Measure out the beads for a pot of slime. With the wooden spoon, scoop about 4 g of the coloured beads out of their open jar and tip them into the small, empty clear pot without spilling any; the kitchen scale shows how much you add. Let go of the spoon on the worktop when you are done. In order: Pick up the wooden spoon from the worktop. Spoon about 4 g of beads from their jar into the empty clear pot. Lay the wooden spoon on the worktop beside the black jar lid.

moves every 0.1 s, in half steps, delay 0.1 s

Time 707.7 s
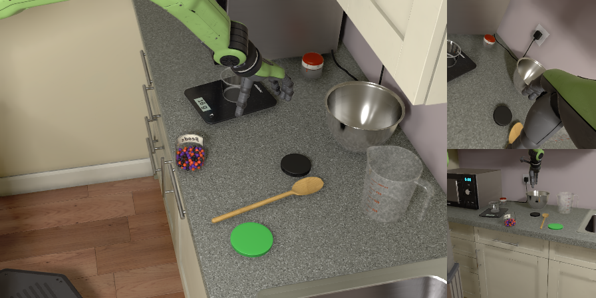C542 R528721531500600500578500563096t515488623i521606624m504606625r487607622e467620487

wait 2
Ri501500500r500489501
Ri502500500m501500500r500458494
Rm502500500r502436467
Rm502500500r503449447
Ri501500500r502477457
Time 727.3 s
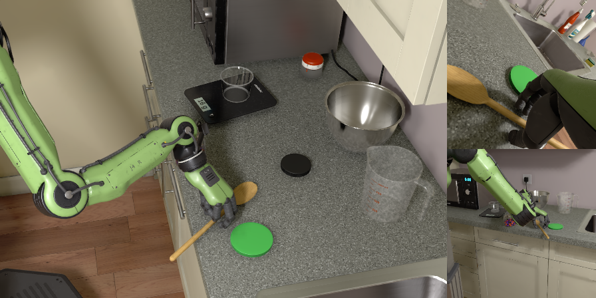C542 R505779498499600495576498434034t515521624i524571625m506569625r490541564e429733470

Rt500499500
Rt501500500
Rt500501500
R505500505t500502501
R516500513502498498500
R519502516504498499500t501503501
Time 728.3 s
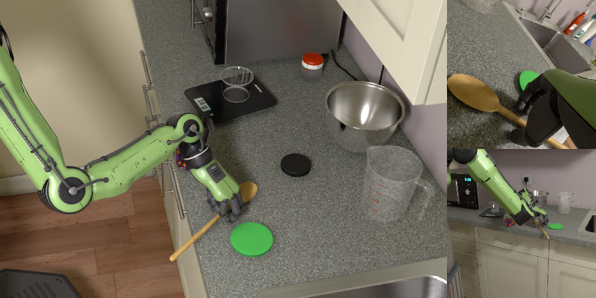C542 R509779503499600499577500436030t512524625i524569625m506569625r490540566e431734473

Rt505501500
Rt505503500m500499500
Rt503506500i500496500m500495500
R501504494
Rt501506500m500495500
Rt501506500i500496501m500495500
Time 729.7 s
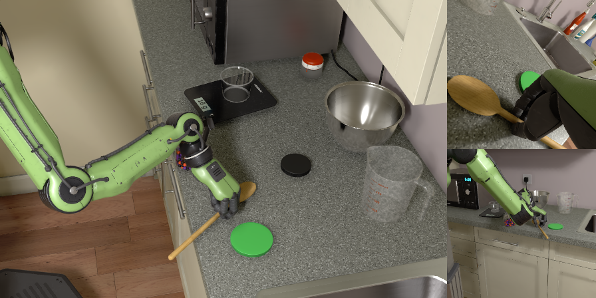C542 R509778503500600499577500436008t514532625i524555626m506555626r490540566e431734474

Rt502514495i498495498m500495496r500500497
Rt502517495m500494497
Rt502516495r500500497
Ri499494498r500500497
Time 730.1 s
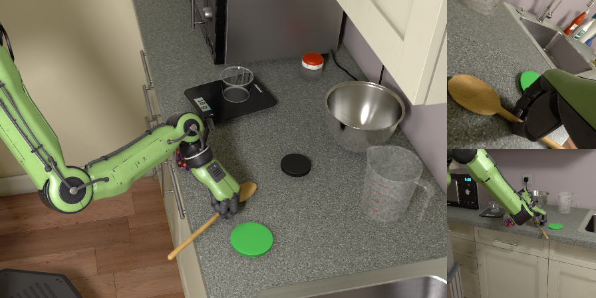C542 R509779503500600499577500436007t514533625i523555625m507555625r490540563e431734474

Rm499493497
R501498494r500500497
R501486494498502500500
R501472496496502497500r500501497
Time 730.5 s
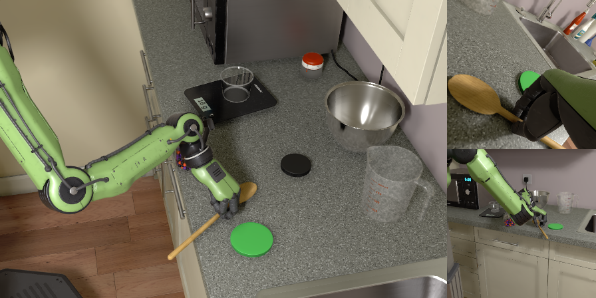C542 R509778503500600499577500436006t515534625i524555626m507555626r490540560e431734474

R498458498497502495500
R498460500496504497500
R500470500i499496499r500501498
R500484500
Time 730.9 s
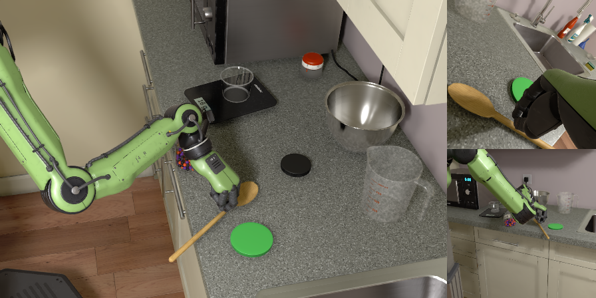C542 R509771502502600497575497434000t516542622i523551624m506550624r490541557e433732472

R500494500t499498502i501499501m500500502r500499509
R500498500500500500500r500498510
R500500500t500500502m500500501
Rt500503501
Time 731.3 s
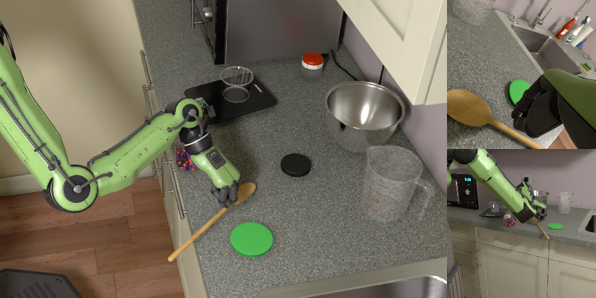C542 R509769502502600496575496434000t515540624i524551626m506551625r490540563e433732472

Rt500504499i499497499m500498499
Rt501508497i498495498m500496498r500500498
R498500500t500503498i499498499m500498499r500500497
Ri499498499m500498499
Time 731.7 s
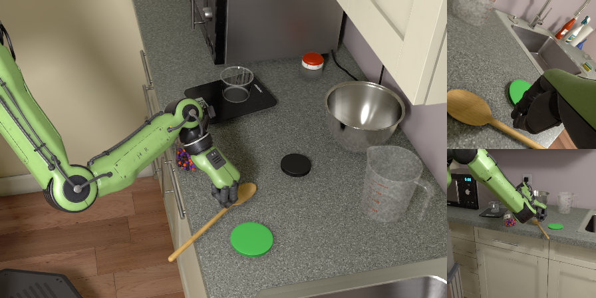C542 R510769502502600496575496434000t515542624i524550626m506550625r490540566e433732472

Rt500503499r500500497
Rt500500499i500501500m500502500r500500499
Rt500492500i501510501m500510500r500500502
Rt500485501i501514501m501517501r500500504
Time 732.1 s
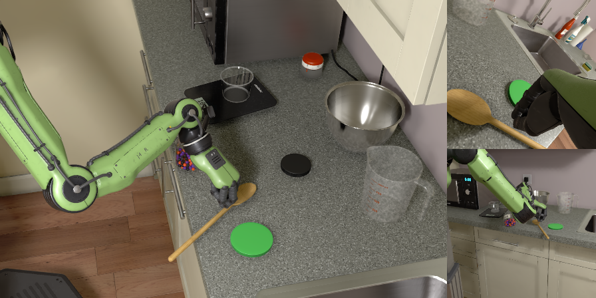C542 R509769502502600496575496434000t515541624i523551625m506551625r490540562e433732472

Rt500485501i500515501m500516500
Ri500511499
hold
hold
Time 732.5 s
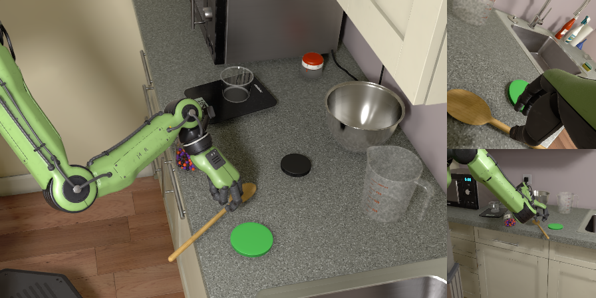C542 R509769502502600496575496434027t515526625i524567626m507568625r490540566e433732472

Ri500501500
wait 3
R500512500
R498526500502500502500
R496536499501498504500
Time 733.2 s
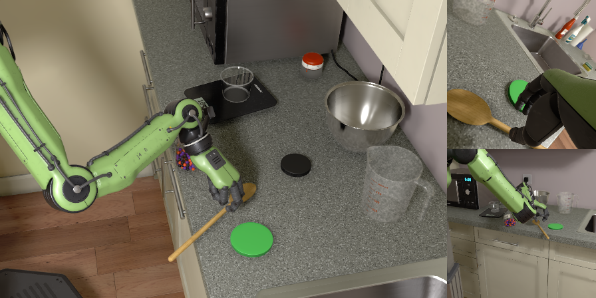C542 R509770502501600496575497434029t515525625i524569625m506569625r490540566e433732472

R498538498502498502500
R498532500502498500500
R498522500502498500500
R500510500
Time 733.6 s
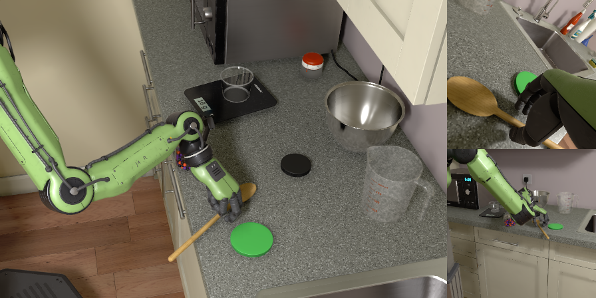C542 R509778502499600498576499435029t515525625i524569625m506569625r490540566e431734473

hold
hold
hold
Rt501505500i500496500m500495500
hold
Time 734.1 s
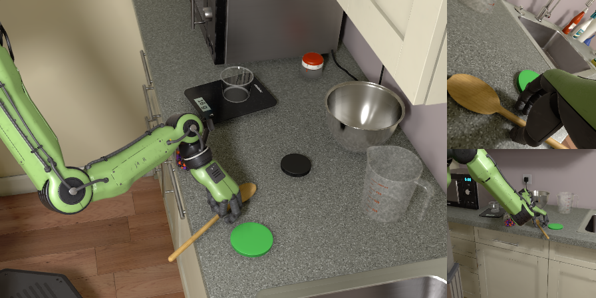C542 R509779502499600499576500435028t514526624i524569625m506569625r490540566e431734473

Rt501505500i500495500m500495500
R501504496t501506500i500495500m500495500
Ri500495500m500495500
Rt501506500i500495500m500495500
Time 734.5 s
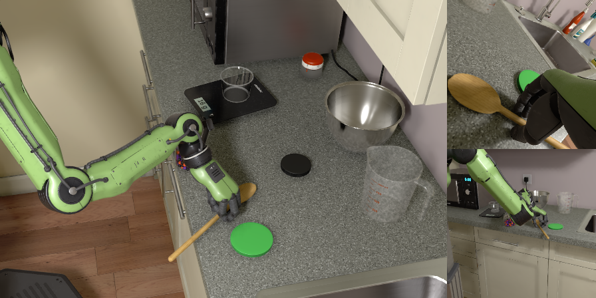C542 R509779502499600499576500435021t514528625i524564625m506563625r490540566e431734473

Rt502508499i500495500m500495500
Rt502509499i500495500m500495500
Rt502509499i500495500m500495500
Rt501508499i500495500m500495500
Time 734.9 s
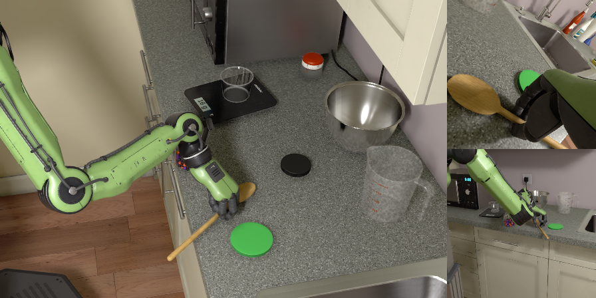C542 R508778503499600499576500435011t514531625i524557625m507557625r490540566e431734474

Rt501503499i500494500m500500499
Rt501508498i499498499m499497498
Rt502513496i498497498m499495497r500500498
Rt502518494i498496497m499493497r500500497
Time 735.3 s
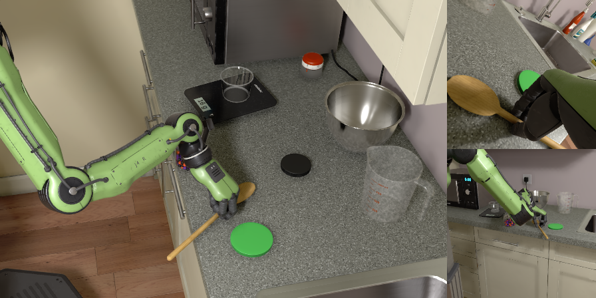C542 R509778503499600499576500435008t514532625i525554626m506555625r490540566e431734473

Rt502517495m500494498
Ri499494497r500500497
Rr500500497
hold
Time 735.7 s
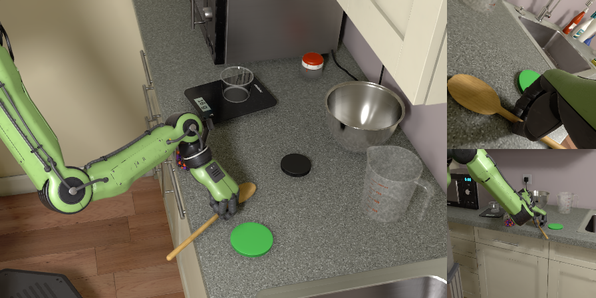C542 R509779503499600499576500435006t514534625i524555625m506555625r490540563e431734473

Ri498494498m499494497r500501497
R501498494
R501488494498500498500
R501474496499502496500m500493497r500501498
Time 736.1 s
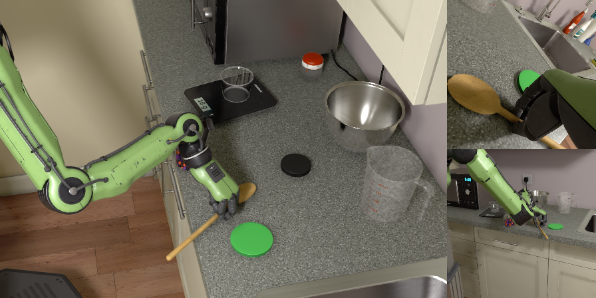C542 R509778502499600498576500435006t514534625i523555625m506555625r490541559e431734473

R498460500496504497500
R498458502496504497500
R500468502r500501498
R502482500
